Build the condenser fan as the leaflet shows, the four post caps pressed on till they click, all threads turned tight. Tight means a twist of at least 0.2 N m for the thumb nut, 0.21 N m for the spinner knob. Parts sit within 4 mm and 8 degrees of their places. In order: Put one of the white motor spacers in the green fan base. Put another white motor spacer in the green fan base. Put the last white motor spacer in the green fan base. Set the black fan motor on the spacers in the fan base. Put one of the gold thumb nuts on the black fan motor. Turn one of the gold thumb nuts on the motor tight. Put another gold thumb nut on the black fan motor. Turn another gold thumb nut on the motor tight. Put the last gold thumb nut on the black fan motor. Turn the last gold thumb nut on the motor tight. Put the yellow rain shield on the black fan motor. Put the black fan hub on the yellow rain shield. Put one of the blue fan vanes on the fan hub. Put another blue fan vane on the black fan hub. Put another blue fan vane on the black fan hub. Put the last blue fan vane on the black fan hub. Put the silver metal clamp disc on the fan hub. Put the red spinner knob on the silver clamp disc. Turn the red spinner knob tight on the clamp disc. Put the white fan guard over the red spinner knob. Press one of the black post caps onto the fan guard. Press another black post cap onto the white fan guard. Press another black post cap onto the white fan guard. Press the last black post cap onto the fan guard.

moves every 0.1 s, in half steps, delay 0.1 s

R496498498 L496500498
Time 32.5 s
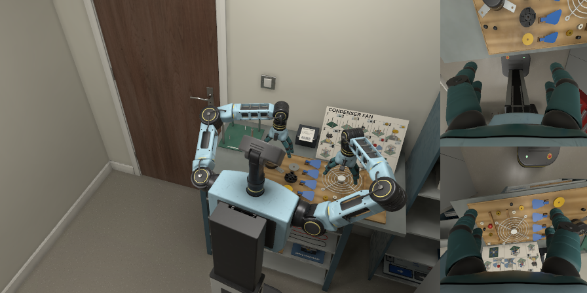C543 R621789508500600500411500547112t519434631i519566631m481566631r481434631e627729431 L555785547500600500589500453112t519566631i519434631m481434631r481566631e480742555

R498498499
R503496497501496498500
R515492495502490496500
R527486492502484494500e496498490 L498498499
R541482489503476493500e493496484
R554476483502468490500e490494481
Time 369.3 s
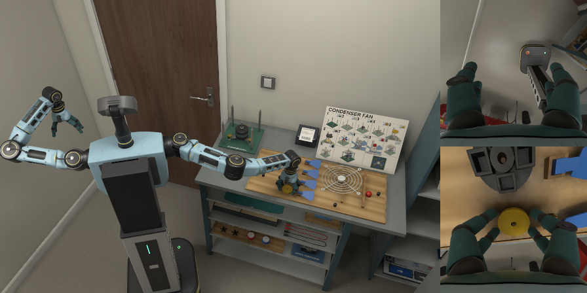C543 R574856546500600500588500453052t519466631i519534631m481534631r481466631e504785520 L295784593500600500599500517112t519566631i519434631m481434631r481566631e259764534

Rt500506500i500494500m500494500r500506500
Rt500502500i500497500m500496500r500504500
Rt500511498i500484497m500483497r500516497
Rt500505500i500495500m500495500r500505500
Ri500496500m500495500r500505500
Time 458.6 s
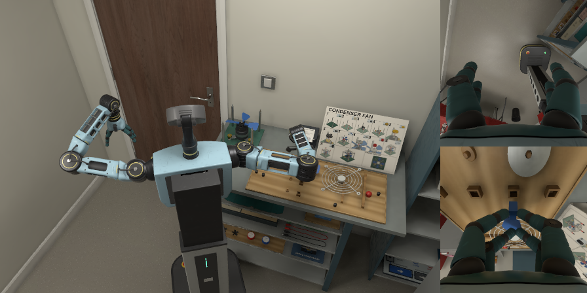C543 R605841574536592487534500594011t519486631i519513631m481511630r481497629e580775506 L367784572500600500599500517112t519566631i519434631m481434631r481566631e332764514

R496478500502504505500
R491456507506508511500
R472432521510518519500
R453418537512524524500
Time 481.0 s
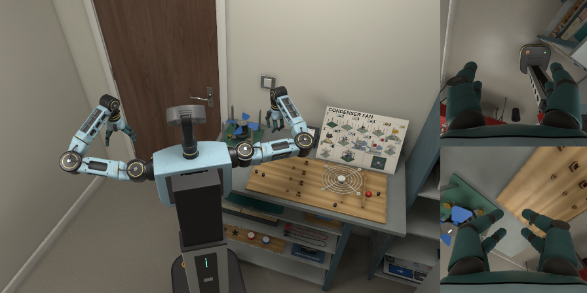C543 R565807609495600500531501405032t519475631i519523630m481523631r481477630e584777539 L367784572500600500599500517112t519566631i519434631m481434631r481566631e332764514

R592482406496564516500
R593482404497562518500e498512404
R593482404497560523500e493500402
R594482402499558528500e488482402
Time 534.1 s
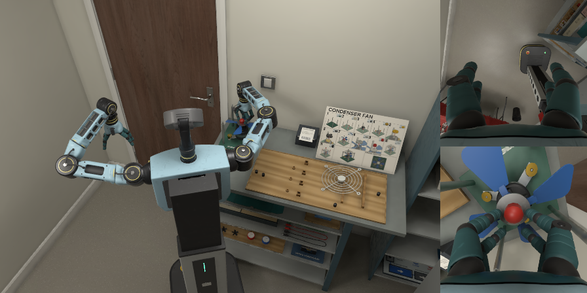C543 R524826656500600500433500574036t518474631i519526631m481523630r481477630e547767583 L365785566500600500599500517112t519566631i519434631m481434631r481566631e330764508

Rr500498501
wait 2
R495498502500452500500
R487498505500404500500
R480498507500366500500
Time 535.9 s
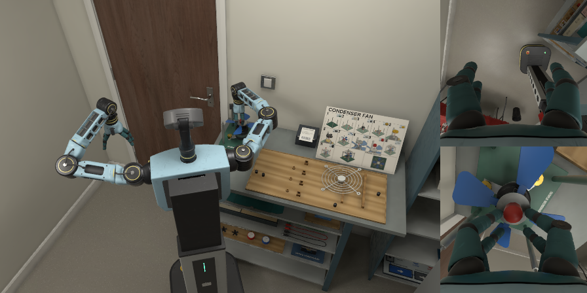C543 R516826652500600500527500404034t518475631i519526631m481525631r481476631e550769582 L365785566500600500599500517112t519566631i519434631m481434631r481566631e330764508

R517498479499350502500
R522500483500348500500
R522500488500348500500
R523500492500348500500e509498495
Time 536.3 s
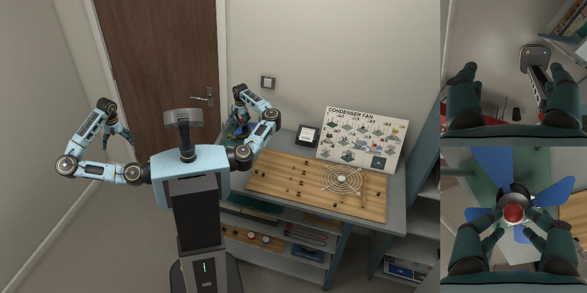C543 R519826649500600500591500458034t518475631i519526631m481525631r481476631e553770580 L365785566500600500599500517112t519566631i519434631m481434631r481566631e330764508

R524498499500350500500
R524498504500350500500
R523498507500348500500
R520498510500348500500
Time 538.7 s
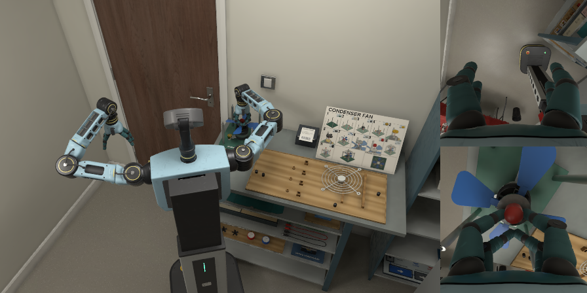C543 R520826649500600500599500483021t518482630i519519631m481506626r481495626e553769580 L365785566500600500599500517112t519566631i519434631m481434631r481566631e330764508

R479498509500652500500
R484498513502652501500
R487498516502652501500
R492498519502652501500
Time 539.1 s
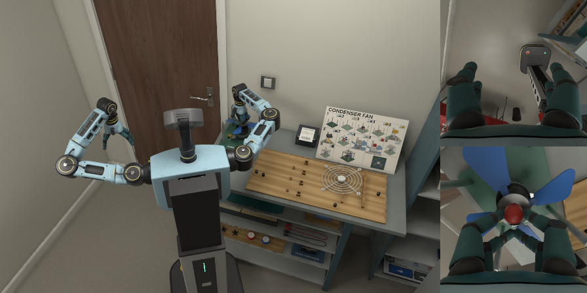C543 R517826651500600500551500414021t518482630i519519631m481506626r481495626e550769582 L365785566500600500599500517112t519566631i519434631m481434631r481566631e330764508

R496498520500652500500
R502498520500652500500e472494515
R505498519500646500500
R505498513503606499500
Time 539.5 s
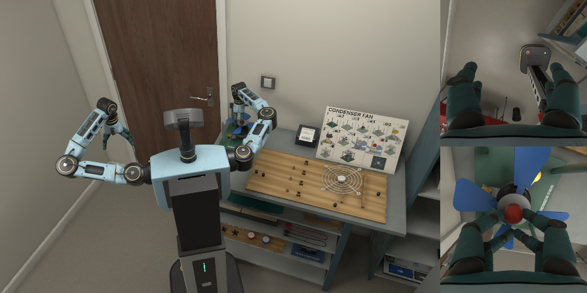C543 R516826654500600500468499405021t518482630i519519631m481506626r481495626e546769584 L365784566500600500599500517112t519566631i519434631m481434631r481566631e330764508

hold
hold
R498498499500508500500
hold
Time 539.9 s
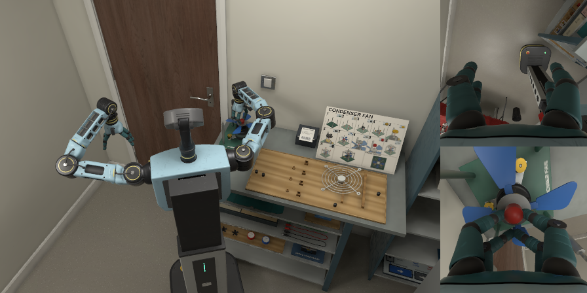C543 R517826656500600500438500422021t517482630i519519631m481506626r481495626e545768584 L365785566500600500599500517112t519566631i519434631m481434631r481566631e330764508

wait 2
Rt501516494i500475489m500487493r500513493
Rt500506498i500491497m500495498r500504498
Rt500499500i500501500m500501500r500499500
Rt500497500i500503500m500503500r500497500
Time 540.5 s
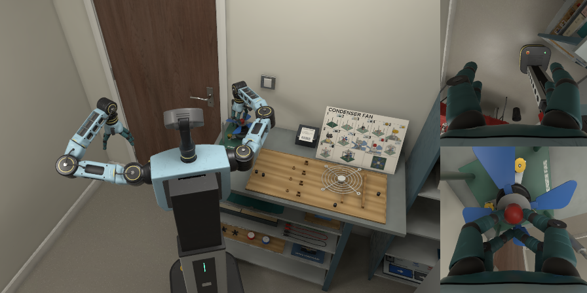C543 R517826656500600500437500422023t517481630i519519631m481507627r481495627e545768584 L365784566500600500599500517112t519566631i519434631m481434631r481566631e330764508

Rt500496500i500505500m500505500r500495500
Rt501494500i500506500m500512502r500487502
Rt501494500i500504500m500513503r500485503
Rt501498501i500502500m500512504r500487504
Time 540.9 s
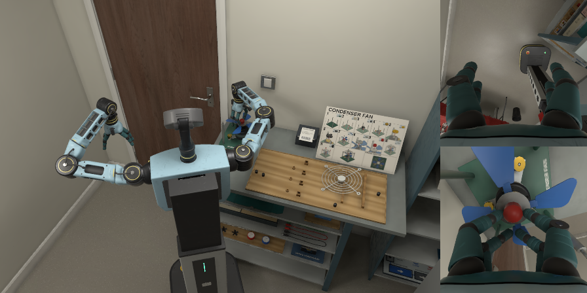C543 R516826656500600500437500422033t518475630i519524631m481514628r481487628e545768585 L365785566500600500599500517112t519566631i519434631m481434631r481566631e330764507

Rt501501501m500508503r500491503
hold
Rt500501500m500503501
Rm500502500r500498500
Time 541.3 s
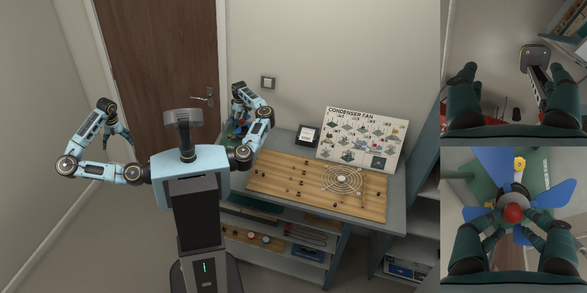C543 R517826656500600500437500423034t519475631i519525631m481524631r481476631e545768585 L365785566500600500599500517112t519566631i519434631m481434631r481566631e330764507

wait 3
Rt500512500i500488500m500488500r500512500
Rt500504499i500494499m500494499r500506499
Rt500512496i500482494m500482494r500518494
Rt500519491i500472486m500473486r500527486
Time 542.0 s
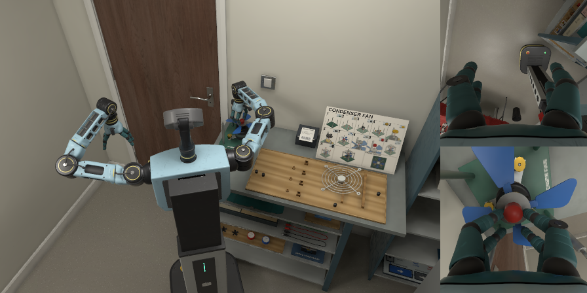C543 R517826656500600500437500423025t518479631i519520631m481518631r481482631e545768585 L365785566500600500599500517112t519566631i519434631m481434631r481566631e330764508

Rt500525488i500465480m500468481r500532481
Rt500523489i500466481m500477486r500523486
R502498496500510500500t500524489i500465480m500480488r500520488
R504498500500532500500
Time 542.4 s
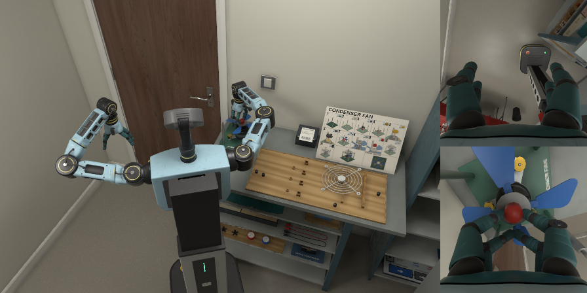C543 R517827656500600500437500423021t518481630i519519630m481505625r481495625e545768584 L365785566500600500599500517112t519566631i519434631m481434631r481566631e330764507

R506496502500550500500
R507496503501562498500
R508498501501556498500
hold
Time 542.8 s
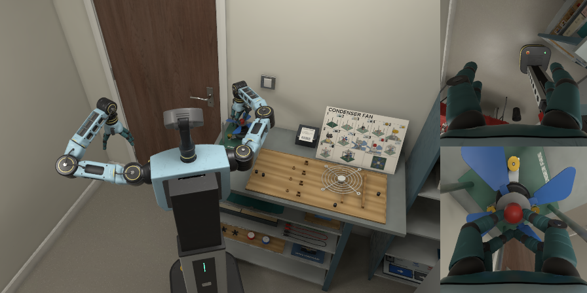C543 R518827657500600500419500442021t517481630i519519630m481505626r481495626e544769585 L365785566500600500599500517112t519566631i519434631m481434631r481566631e330764507

R503496499502518501500
hold
hold
hold
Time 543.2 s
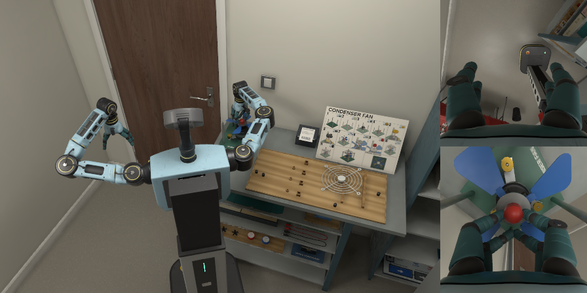C543 R518827657500600500413500451021t517481630i519519630m481505626r481495626e545769585 L365785566500600500599500517112t519566631i519434631m481434631r481566631e330764507

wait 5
Ri499464480
hold
Ri499464480
Ri499464480
Ri499464480
Rt502524490i498464480
R502496496501512498500i498464480
R505496498501528498500i498464480
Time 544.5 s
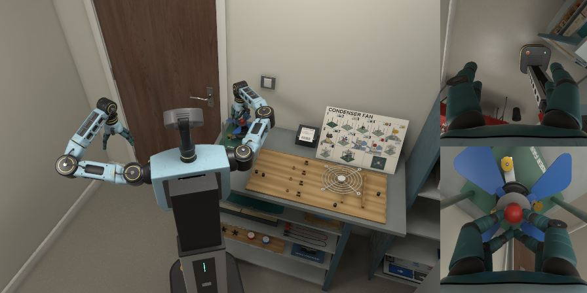C543 R518827657500600500412500452021t518481630i519519630m481505626r481495626e545769585 L365785566500600500599500517112t519566631i519434631m481434631r481566631e330764507

R507496499500544500500i498464479
R509496499500552500500i498464479
R507496499500546500500i498464479
R505496498500530500500i498464479
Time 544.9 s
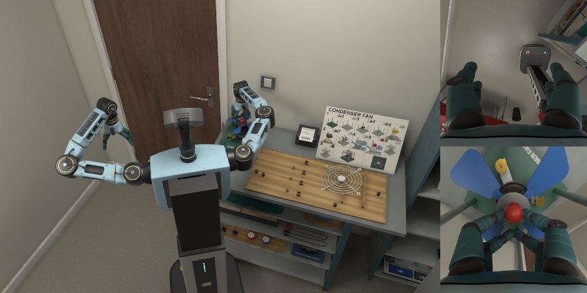C543 R519826658500600501403500474022t518481630i519519630m481505626r481495626e545769585 L365785566500600500599500517112t519566631i519434631m481434631r481566631e330764507

Ri498464479
R502496496500508500500i498464479
Ri498464479
Ri498464479
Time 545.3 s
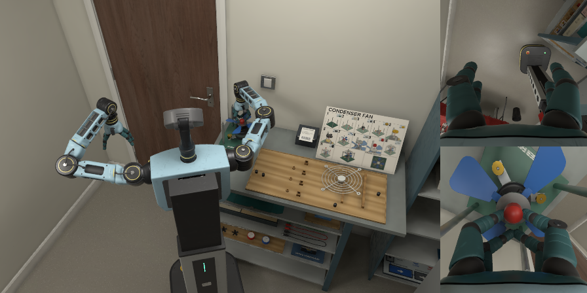C543 R519826658500600501402500479022t517481630i519519630m481505626r481495626e545769585 L365785566500600500599500517112t519566631i519434631m481434631r481566631e330764507

Ri498464479
Ri498464479
Ri498464479
Ri497464479
Ri497464479
Ri497464479
Rt501519492i498472486m500484491r500515491
Rt500506498i499490496m500495497r500505497
Rt500499500i500501500m500501500r500499500
Rt501497500i500503500m500503500r500497500
Rt501495500i500504500m500505500r500495500
R501498498t501493500i500506500m500513503r500487503
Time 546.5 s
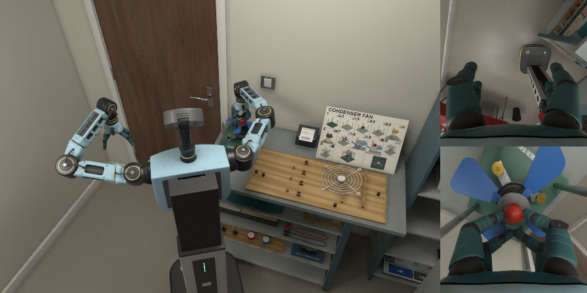C543 R520826657500600501402500480027t517478630i519522631m481507626r481492626e545768584 L365785566500600500599500517112t519566631i519434631m481434631r481566631e330764507

Rt501494500m500515504r500486504
Rt501498500i500502500m500514504r500487504
Rr500491503
Rm500505502r500494502
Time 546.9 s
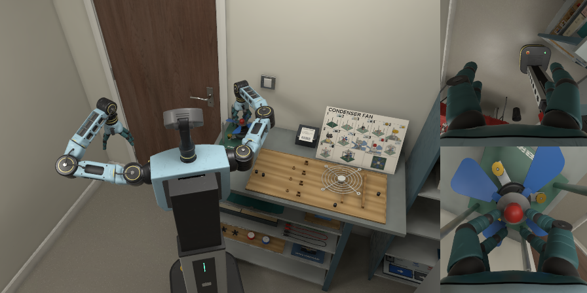C543 R520826658500600500402500481038t518473630i519526631m481522630r481479630e545768585 L365785566500600500599500517112t519566631i519434631m481434631r481566631e330764508

Rm500503501
Rt500501501
hold
Rm500501500
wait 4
R501500498
hold
hold
R502500496
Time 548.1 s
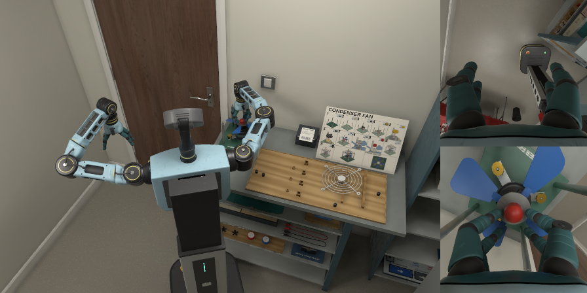C543 R520826658500600500402500481036t518474631i519526631m481526631r481475631e545769585 L365785566500600500599500517112t519566631i519434631m481434631r481566631e330764507

hold
hold
hold
R502484496
R505468493t500499499
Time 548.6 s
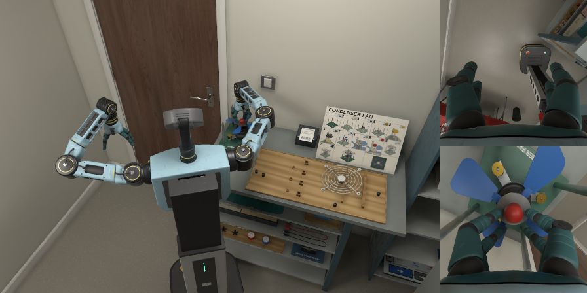C543 R520826657500600500402500481036t518474631i519526631m481526631r481475631e545768585 L365785566500600500599500517112t519566631i519434631m481434631r481566631e330764507

R514450486
R530440475
R555442455498498499500
R583452434t500503500i500498500m500498500r500502500
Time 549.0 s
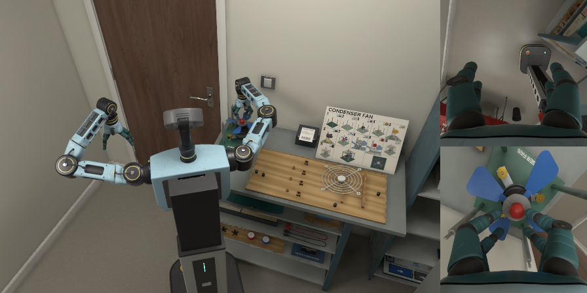C543 R524817654500600501402500481036t518473630i519526631m481526631r481475631e550765581 L365785566500600500599500517112t519566631i519434631m481434631r481566631e330764507

R608470416497496497500t500505499i500492498m500492498r500509498
R621490405497494497500t500503500i500498500m500498500r500502500
R627508401497492497500t500505499i500490498m500490497r500510497
R627520401496492498500t500499501i500502501m500502501r500497501
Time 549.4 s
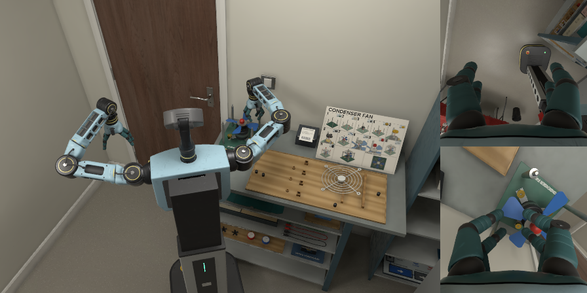C543 R542814640502600501403502478028t518478630i519521630m481521630r481479630e566766568 L365785566500600500599500517112t519566631i519434631m481434631r481566631e330764507

R625528400494492498500
R624532402495492496500
R623536401495490496500
R624538402495490496500
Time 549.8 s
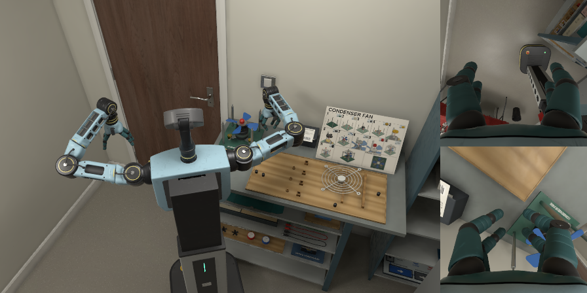C543 R562819625503600499404503473031t518476631i519523631m481523631r481477631e577771551 L365785566500600500599500517112t519566631i519434631m481434631r481566631e330764508

R624538402495490496500
R624538402496490494500e522534403
R623538401496490494500e516534407
R622538403496490494500e510536413
